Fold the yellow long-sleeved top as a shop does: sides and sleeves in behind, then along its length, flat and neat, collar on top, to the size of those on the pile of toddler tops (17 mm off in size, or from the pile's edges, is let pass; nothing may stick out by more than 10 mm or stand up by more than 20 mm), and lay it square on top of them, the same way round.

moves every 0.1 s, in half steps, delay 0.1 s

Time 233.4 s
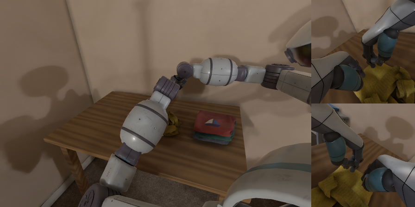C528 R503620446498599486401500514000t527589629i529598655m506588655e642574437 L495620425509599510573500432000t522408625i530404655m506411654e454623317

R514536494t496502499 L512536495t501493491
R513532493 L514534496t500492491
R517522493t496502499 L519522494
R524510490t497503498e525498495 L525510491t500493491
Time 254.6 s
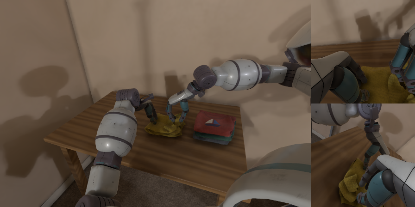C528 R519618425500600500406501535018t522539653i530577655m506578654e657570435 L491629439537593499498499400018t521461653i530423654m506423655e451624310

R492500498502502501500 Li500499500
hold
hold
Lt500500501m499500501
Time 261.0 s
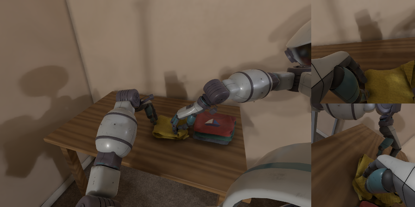C528 R530630411500600500407500536000t515590629i530606655m506606654e666575431 L491629439537593499498499400018t521461653i530422655m506423654e451624310

R500494500t506445525i500494500m500494500 L500494500t500505500i500496500m500496500
R500486500i500491500m500491500 L499486502t500504500
R497478501t504472507i500489500m500489500 L497478501i500498500
R496470503i500489500m500489500 L498472499503500499500
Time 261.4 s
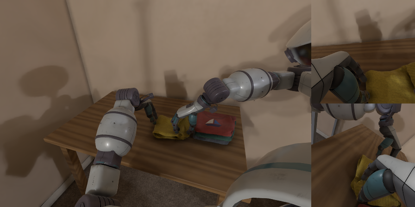C528 R530627411500600500407500536039t522538654i529598655m506597655e666574431 L491626439537593499498499400026t521465653i530419655m506419654e450623311

R494466503i500489500m500489500 L499470497
R490466506i500489500m500489500 L499470497
R486468509i500494500m500495500 L498472495499502502500
R484470514i500494500m500495500e486480509 L499476493499504502500
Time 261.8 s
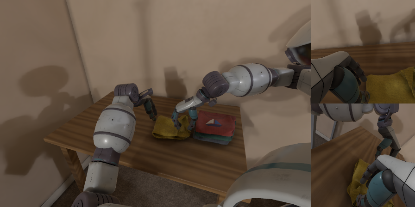C528 R527620412500600499407501536029t522535653i529585655m506584655e664571432 L491620439537593500498500400026t521465653i530419655m506419654e449620312

R481470519502498501500t500502499i500497499m500499499 L498478490500504504500
R477472522t500498500i500498500m500499500 L499480488500504504500
R473474524500498500500t500499500i500498500m500499500 L499480488500506504500
R472478526t500504499i500496499m500498499 L500484487500508504500
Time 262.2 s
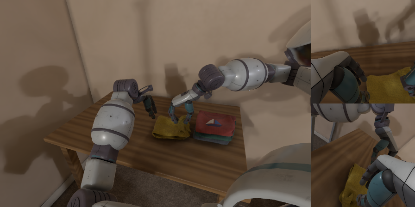C528 R523614416500600500406500534028t521534653i529582655m506583654e659568434 L490616436534594498494500400026t521465653i530419655m506419654e448618312

R472484526500498500500t500499501i500499500m500499500 L500490487500508504500
R476488524t500499500i500499500 L500494487500506504500
R482492517500498500500t500502500i500498500m500499500 L500496491501504503500
R490494510t500500501i500501500m500499500 L501498494
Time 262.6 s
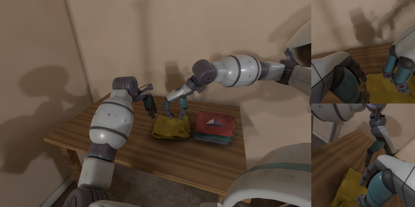C528 R518611421500600500406501533025t521535653i529579654m506582654e655567435 L490614434531595497490500401026t521465653i530419655m506419654e446617311

Rt500499500
hold
Rt500499500
hold
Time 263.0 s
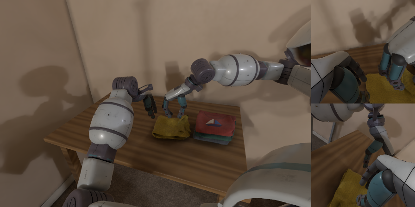C528 R517610422500600500406500533026t521534653i529581654m506581654e654567436 L490614433531595497489501401026t521465653i530419655m506419654e446617311

Rt500497500i500504500m500504500 L497500501t500503500i500498500m500497500
R499500502502496501500t500493500i500507500m500507500 L494498499501502503500t500506500i500494500m500494500e493492496
R497500501502494501500t500490500i500510500m500510500 L488496496503502504500t500509500i500491500m500491500e490490493
R496500503500490500500t500489500i500511500m500511500 L480492494504504505500t500511500i500489500m500489500
R495500504500486500500t500489500i500511500m500511500 L475490491504506505500t500509500i500491500m500491500
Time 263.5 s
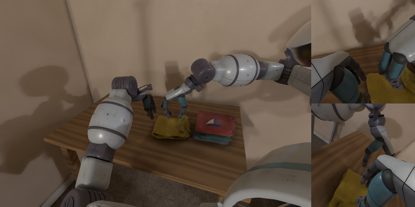C528 R517610422500600500405500530042t521527653i529590654m506589654e654567435 L488614433529596498488501401040t521472653i530412655m506412654e445615309

R495502504500484500500t500489500i500511500m500511500 L467488489506506506500
R496502507500480500500t500488500i500511500m500511500 L459488487507508508500
R494502508499476502500t500488500i500511500m500511500e500496500 L454488484509508509500
R494504508499474502500t500491500i500508500m500509500 L452486483510510507500
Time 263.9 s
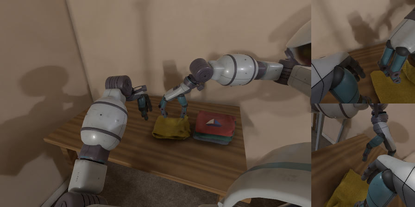C528 R516611423500600500401500516070t521513653i530604655m506603654e654567435 L480611430524597501483506402054t521479653i530404655m506405655e441613305

R494504508500474500500 L451486481510510507500
R494506508500476500500 L451488481510508507500
R494506508500476500500 L453492482510508507500
R494508508500474500500 L453492482510510507500
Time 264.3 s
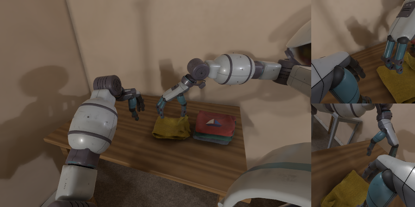C528 R514612425499600500400499497084t521506653i530610655m506610654e653568436 L470608427519598507476512404054t521479653i530404655m506405655e438612299

R493508510500474500500 L451492481508510506500
R493512510500476500500 L452492479508508506500
R492516507500476500500 L454494480509508505500
R492520507500474500500e480508503 L455494478511508506500
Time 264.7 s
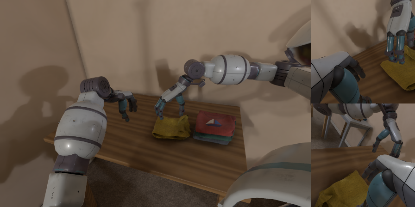C528 R513614427499600501402499478084t521506653i530610655m506610654e650571436 L459607423514598513468517407054t521479653i530404655m506405655e435611292

R491522509500474500500 L455494478511508506500
R493522510500476500500 L455494478509508505500
R492524507500478500500 L458498480507508504500
R494522508501480498500 L464498483507508504500
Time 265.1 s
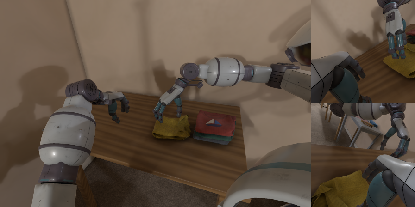C528 R511618428499600501408499460084t521506653i530610655m506610654e645574437 L450606418512597519462522410054t521479653i530404655m506405655e433611286

R494518508501484498500 L472498485505506503500
R495514504500488500500 L479498489504504502500
R496510503498492499500 L486500492
R498506504500494500500 L491500495502502501500
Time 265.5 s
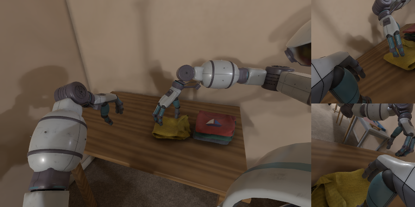C528 R510622429499600500414500450084t521506653i530610655m506610654e642576437 L444605415511597523458525413054t521479653i530404655m506405655e433611283

hold
R501500498500500500500 L498500499
hold
R500500500
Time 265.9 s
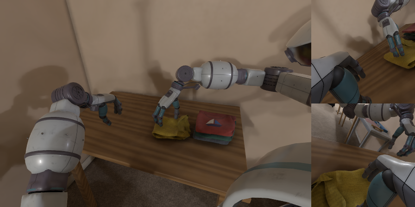C528 R510623430499600500414500448084t521506653i530610655m506610654e642576437 L443605415511597523457526413054t521479653i530404655m506405655e433611282

hold
hold
hold
L502500501
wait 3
R503506499
R504512497
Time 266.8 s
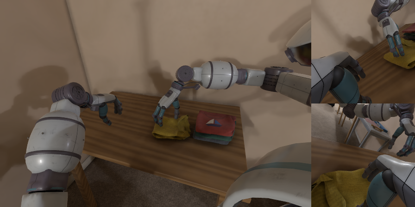C528 R510623430499600500414500448084t521506653i530610655m506610654e642576437 L443605415511597523457526413054t521479653i530404655m506405655e433611282

R505520498
R507524499
R507526499e507504499
R506524497499500497500
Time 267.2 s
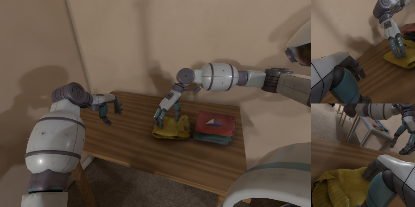C528 R511627429499600500414500448084t521506653i530610655m506610654e643578436 L443605415511597523457526413054t521479653i530404655m506405655e433612282

R505520498
R503516499
R503512499
L500502500
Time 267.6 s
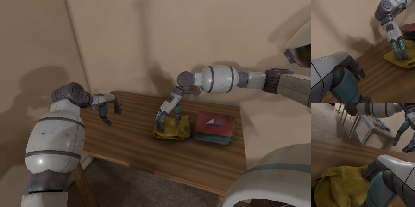C528 R511630429500600500414500448084t521506653i529610654m506611654e643579436 L443605415511597523457526413054t521479653i530404655m506405655e433612282

Rt501500500i501500500m500499501
hold
Rt501499500
hold
R503506499
hold
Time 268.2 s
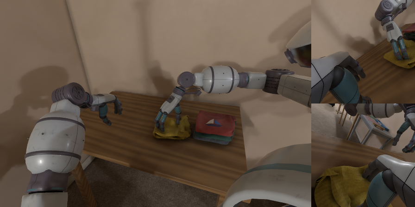C528 R512630429500600500414500448085t521506653i530611654m506610654e644579436 L443605415511597523457526413054t521479653i530404655m506405655e433612282

hold
hold
hold
Rm501498500
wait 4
R500504500501502498500
R496506500501504498500i500499500
R491506500499508497500i500499501
R485506499499512497500
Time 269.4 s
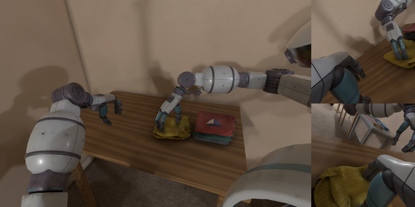C528 R511630429500600500413500450084t521505653i530610654m506610654e643579436 L443605415511597523457526413054t521479653i530404655m506405655e433612282

R476506498501516498500
R471506496501522498500m499501500
R467506494501526498500m499502501
R464506492501528498500t501501501
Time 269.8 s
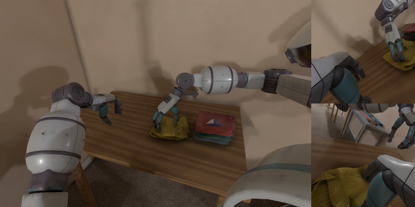C528 R506630428500600500407500463083t522505653i530608655m506608654e641578437 L443605415511597523457525413054t521479653i530404655m506405655e433612282

R464504490501530498500i500502500m499503501
R470506488501530498500i500503499
R474506486500530500500t500499500i500504499m499500500
R475506482500530500500t500503500i500501500m500498500
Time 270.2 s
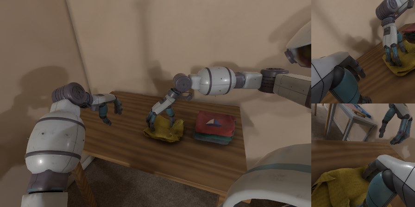C528 R500630426501600500401501483083t522505654i530609655m506609655e637578437 L443605415511597523457525413054t521479653i530404655m506405655e433612282

R478506482501530498500t500507500i500497500m500497500
R479504480501530498500t500509500i500495500m501497500
R479506480500532500500t500506500
R480506478500532500500i500498500m500497500
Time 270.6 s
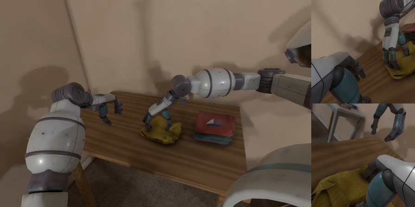C528 R495630423500600500400500506072t522512654i530605655m506604654e633579437 L443605415511597523457525413054t521479653i530404655m506405655e433612282

R481506476501530498500m500497500
R480506474499530497500
R480504474499530497500
R482506474501530498500m500499501
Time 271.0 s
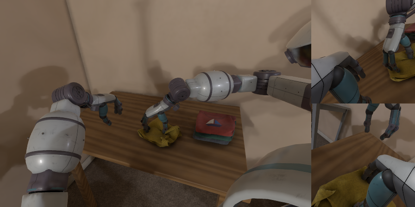C528 R491630418501600500404501529069t521513654i530603655m505601654e627581437 L443605415511597523457525413054t521479653i530404655m506405655e433612282

R485506474500530500500t500499500
R486506472500530500500
R486506470499530497500t500499499
R485506469499528497500
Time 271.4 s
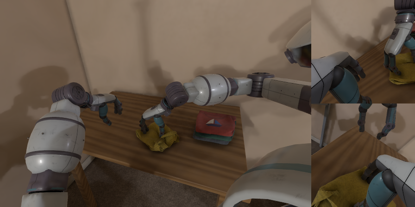C528 R488630413500600500413500549069t521513654i530603655m505601654e620584437 L443605415511597523457525413054t521479653i530404655m506405655e433612282

R487506468499530497500
R488506467499530497500i500501500m501498500
R488506467499530497500t500501500
R487506468499530497500
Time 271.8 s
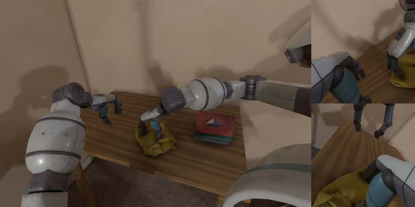C528 R486630407500600500426500567070t521512653i530603655m506601654e610587435 L443605415511597523457525413054t521479653i530404655m506405655e433612282

R487506466498530499500
R487506466498530499500
R487506466499528497500
R487506468499526497500
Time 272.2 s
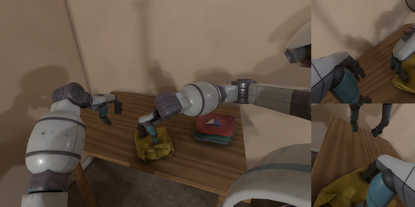C528 R483630400500600500443500582069t521513653i529603655m506601654e598590432 L443605415511597523457525413054t521479653i530404655m506405655e433612282

R490506472499524497500
R492506477499520497500
R492504482498514499500
R495504488498508499500
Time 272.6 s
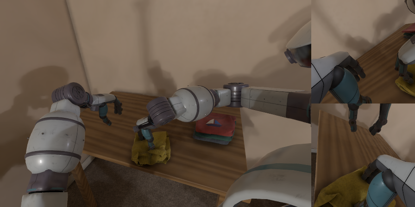C528 R481630395501600501457500590069t521513653i529603655m506601654e590592429 L443605415511597523457525413054t521479653i530404655m506405655e433612282

R498506492498506499500
R498506495
R500504496498500499500
R499504497
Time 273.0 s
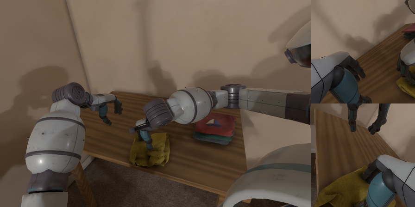C528 R481630394500600501460500592069t521513653i529603655m506601654e589592428 L443605415511597523457525413054t521479653i530404655m506405655e433612282

hold
hold
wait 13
R500496500
R501490498i500499500m500498500
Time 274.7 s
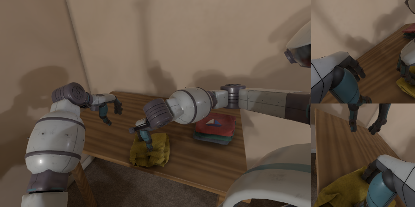C528 R481630394501600501460500591069t521513653i530603655m506601654e588592428 L443605415511597523457526413054t521479653i530404655m506405655e433612282

R501480498497498501500i501500500m499500500e502472510
R503468499497496501500m500502500e503448515
R507456499499494502500m500503500e508448515
R514452499502492501500e513460514
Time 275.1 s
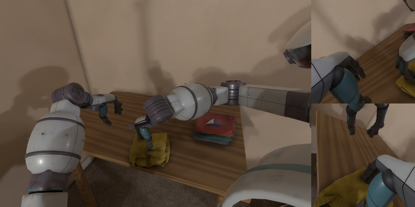C528 R481625394500600500458500591069t521513653i530603655m506602654e589584431 L443605415511597523457526413054t521479653i530404655m506405655e433612282

R524452497504486502500i499500500
R534454496507484504500
R540458497508484506500
R544462494508484506500
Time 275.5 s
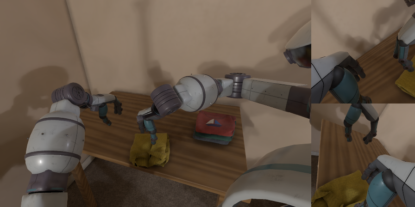C528 R487615393497600504449495586070t521513653i530603655m506603654e596579434 L443605415511597523457526413054t521479653i530404655m506405655e433612282

R546466491507484504500
R545470488507486504500e545478513
R545474488507488504500e544480510
R548476487505490503500e544486507
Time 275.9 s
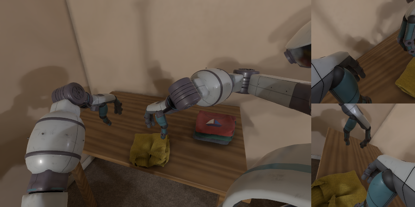C528 R496607391492599509440488579070t521513653i529603655m506603654e607574437 L443605415511597523457526413054t521479653i530404655m506405655e433612282

R543482487503492504500e540490506
R538488488503494504500
R527494492502496501500
R517496493502498501500
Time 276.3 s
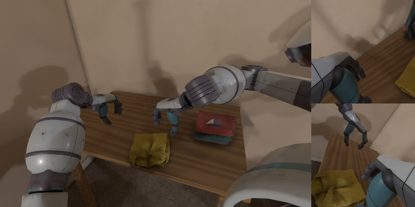C528 R505604389489599512436484575070t521513653i529603655m506603654e614573438 L443605415511597523457526413054t521479653i530404655m506405655e433612282

R507498495500498500500
hold
hold
hold
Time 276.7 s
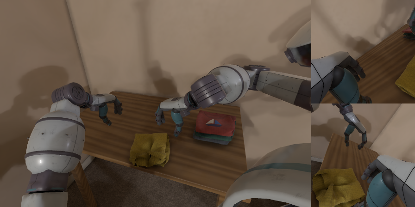C528 R507603388489599512435484574070t521513653i529603655m506603654e615573438 L443605415511597523457526413054t521479653i530404655m506405655e433612282

B497504495
B492512486
B488520476
B484527468
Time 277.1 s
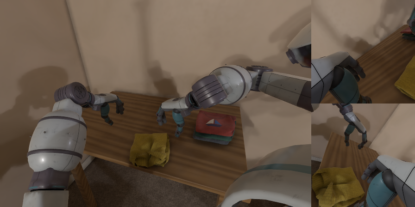C528 R509604387489599512438484577070t521513653i529603655m506603654e619573432 L447605416512597523454525415054t521479653i530404655m506405655e431612284

B481531464
B480532462
B482530464
B484527469
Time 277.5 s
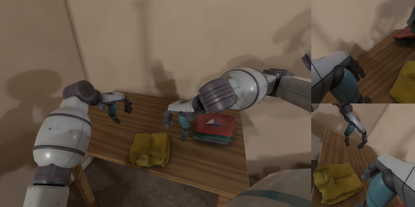C528 R516603381491599514447484583070t521513653i529603655m506603654e630573415 L457605417514597521445526421054t521479653i530404655m506405655e427612288

B488520476
B492512485
hold
B500501499
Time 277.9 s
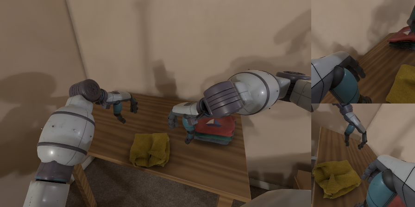C528 R518603378491599514451484586070t521513653i529603655m506603654e634573406 L461605417515597521441526423054t521479653i530404655m506404655e425612289

B500500499
B499502497
B498503496
B497505495
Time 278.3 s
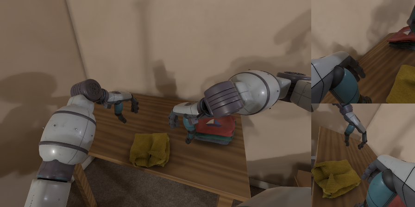C528 R519603378491599514452484586070t521513653i529603655m506603654e635573405 L462605418515597521440525424054t521479653i530404655m506404655e425612290

B496505494
B496506493
B496506493
B496507492
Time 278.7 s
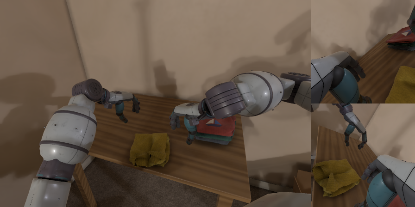C528 R520603377492599514453484587070t521513653i529603655m506603654e636573403 L464605418515597520439525425054t521479653i530404655m506404655e424612290

B495507491
B495508490
B495509490
B495509490
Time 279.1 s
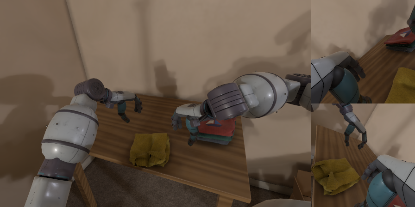C528 R521603376492599514456484588070t521513653i529603655m506603654e639573397 L467605418516597520437525427054t521479653i530404655m506404655e423612292

B494509490
B494509489
B494509489
B494509489
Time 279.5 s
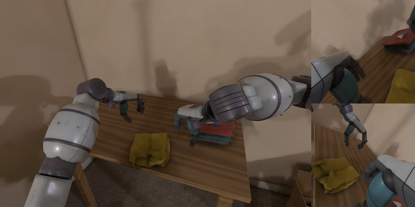C528 R523603374493599515459484590070t521513653i529603655m506603654e641573391 L470605417517597519435525429054t521479653i530404655m506404655e422612293

B494509489
B495509489
B495508490
B495508490
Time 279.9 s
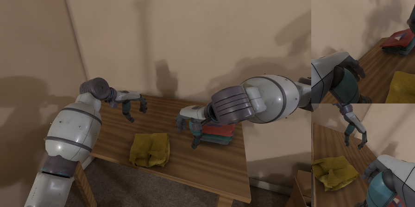C528 R524603372493599515462484591070t521513653i529603655m506603654e643573386 L473605417517597519432525431054t521479653i530404655m506404655e421612295

B495508491
B495507491
B496506492
B496506493
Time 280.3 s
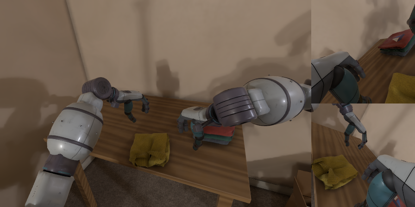C528 R526603370493599515464484592070t521513653i529603655m506603654e645573381 L475605417518597518430526433054t521479653i530404655m506404655e421612296

B497505494
B497505495
B498504496
B498503496
